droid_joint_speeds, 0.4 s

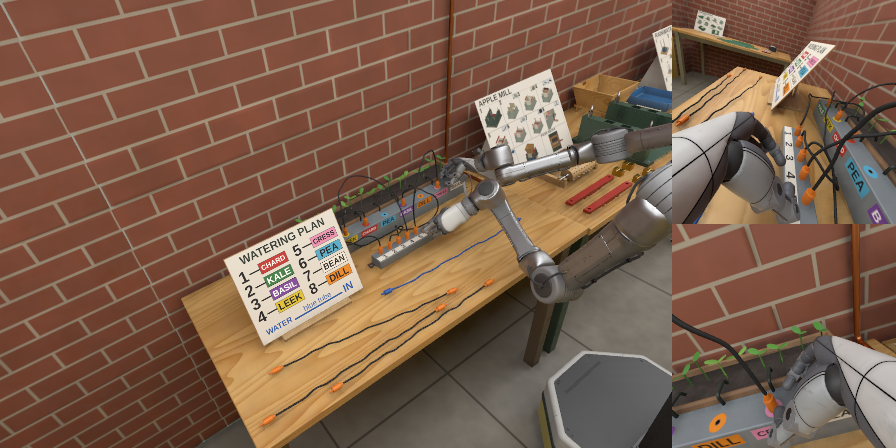R joints 60 11 -69 54 10 -32 128, 835 119 97, 27 72 -64, 93 -37 -3, 12, tips 16 31 122, 18 71 124, 7 47 80, -11 44 74. L joints 20 9 -15 91 -41 -93 136, 675 353 93, 73 18 -66, 27 -96 4, 12, tips 16 -31 122, 18 -71 124, 7 -47 80, -11 -44 71. Torso joints 762. Base. Camera -171 1158 1003, 70 -38 -60, -55 -83 -12

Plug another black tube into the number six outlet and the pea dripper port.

[-0.03, 0.25, -0.02, 0.47, 0.06, -0.27, -0.03, 0.89, 0.000, 0.000, 0.000, 0.000, 0.000, 0.000, 0.000, 0.000, 0.000, 0.000, 0.000, -0.002, 0.11, 0.34, 0.03, 0.43, 0.28, -0.25, -0.90, 0.88, 0.000, 0.000, 0.000, 0.000, 0.000, 0.000, 0.000, 0.000, 0.000, 0.000, 0.000, 0.000, 0.000, 0.000, 0.000, 0.000]
